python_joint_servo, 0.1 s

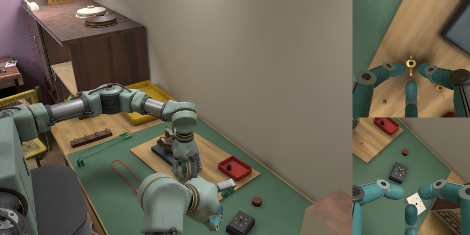R joints 60 62 -29 128 -137 95 -89, 518 -270 228, 71 34 -61, 42 -91 0, 24, tips 0 -20 133, 17 9 133, -17 10 133. L joints 89 15 -90 71 -126 108 98, 586 70 29, 0 0 -100, 23 97 0, 23, tips 0 20 146, 17 -10 147, -17 -10 146. Torso joints 257. Base. Camera 201 -777 804, 34 79 -51, 91 -41 -4
right.servo_j([1.047, 1.089, -0.513, 2.238, -2.392, 1.665, -1.548])
right.gripper.move(0.024)
right.move_thumb(0.000, -0.020, 0.133)
right.move_index(0.017, 0.009, 0.133)
right.move_middle(-0.017, 0.010, 0.133)
left.servo_j([1.548, 0.265, -1.578, 1.237, -2.191, 1.881, 1.711])
left.gripper.move(0.023)
left.move_thumb(0.000, 0.020, 0.146)
left.move_index(0.017, -0.010, 0.147)
left.move_middle(-0.017, -0.010, 0.146)
torso.move(0.257)
base.move(0.000, 0.000, 0.000)

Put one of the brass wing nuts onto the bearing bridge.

right.move_index(0.018, 0.010, 0.133)
right.move_middle(-0.018, 0.010, 0.133)
left.servo_j([1.543, 0.267, -1.578, 1.239, -2.193, 1.877, 1.714])
left.gripper.move(0.024)
left.move_index(0.016, -0.009, 0.147)
left.move_middle(-0.017, -0.010, 0.147)
